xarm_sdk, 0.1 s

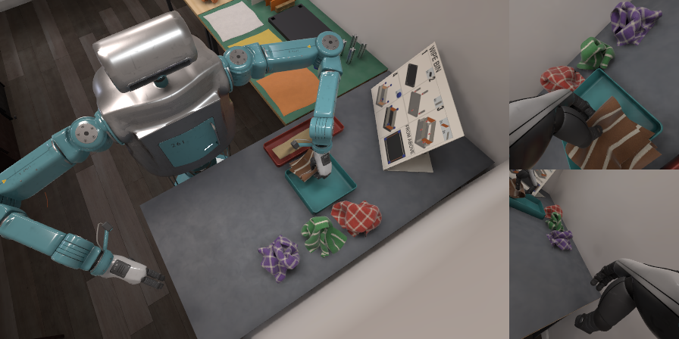R 475 -297 933, 14 10 -98, 80 57 18, 59, tips 15 10 124, 21 84 125, 4 84 125. L 417 347 835, -35 0 -94, -94 -1 35, 0, tips 16 -45 121, 21 -60 124, 4 -59 124. Base. Camera 719 -42 1781, -40 19 -90, 52 86 -5
right.set_servo_cartesian([474.6, -296.9, 932.5, 169.9, 0.0, 125.4])
right.set_gripper_position(526)
right.move_thumb(14.8, 9.7, 124.4)
right.move_index(21.5, 84.0, 125.1)
right.move_middle(3.8, 84.0, 125.3)
left.set_servo_cartesian([417.4, 347.1, 835.4, 159.7, -0.1, -89.5])
left.set_gripper_position(0)
left.move_thumb(15.7, -44.5, 120.9)
left.move_index(21.2, -59.5, 123.9)
left.move_middle(4.0, -59.1, 123.8)
base.move(0.0, 0.0, 0.0)

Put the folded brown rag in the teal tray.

right.set_servo_cartesian([474.8, -296.9, 932.7, 169.9, 0.0, 125.4])
right.move_thumb(14.9, 9.5, 124.4)
right.move_index(21.5, 83.5, 125.1)
right.move_middle(3.8, 84.1, 125.3)
left.set_servo_cartesian([432.5, 347.9, 826.0, 159.8, 0.0, -89.5])
left.move_thumb(17.5, -59.7, 113.8)
left.move_index(20.4, -46.7, 118.9)
left.move_middle(4.2, -53.9, 121.7)
base.move(-0.1, 0.0, 0.0)
